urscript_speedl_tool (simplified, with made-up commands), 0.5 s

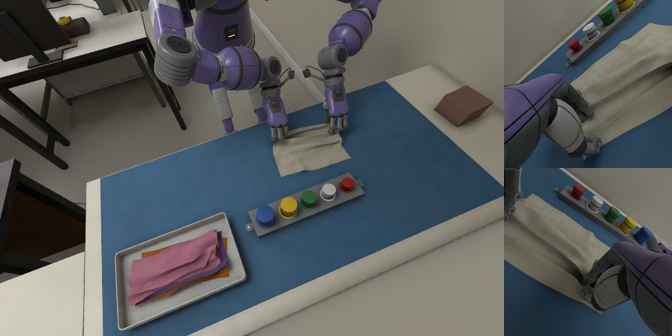R 42 659 559, 0 100 -1, 21 -1 -98, 0, tips 16 50 121, 21 62 125, 5 63 123, -13 60 121. L 219 656 582, 0 100 -1, -20 1 98, 33, tips 15 -22 124, 21 -71 126, 4 -71 126, -13 -71 122. Base. Camera 674, -7 84 53, 100 9 0

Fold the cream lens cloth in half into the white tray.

right: speedl(in_tool([0.000, 0.000, 0.000, 0.00, 0.00, 0.00]), a=5)
right: rq_move(255)
right: set_thumb([0.000, 0.000, 0.000])
right: set_index([0.000, 0.000, 0.000])
right: set_middle([0.000, 0.000, 0.000])
right: set_ring([0.000, 0.000, 0.000])
left: speedl(in_tool([0.003, -0.004, 0.009, 0.00, -0.11, 0.00]), a=5)
left: rq_move(166)
left: set_thumb([0.000, 0.000, 0.000])
left: set_index([0.000, 0.000, 0.000])
left: set_middle([0.000, 0.000, 0.000])
left: set_ring([0.000, 0.000, 0.000])
set_base([0.000, 0.000, 0.000])
